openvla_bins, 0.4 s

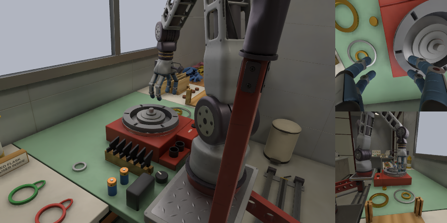R -18 -78 941, -6 90 43, -63 30 -72, 82, tips 18 -52 147, 18 46 147, -18 47 147, -18 -46 147. Base. Camera 486, 6 -90 -43

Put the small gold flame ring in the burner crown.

151 125 193 127 146 137 131 128 131 127 128 123 127 128 122 127 128 132 127 128 128 128
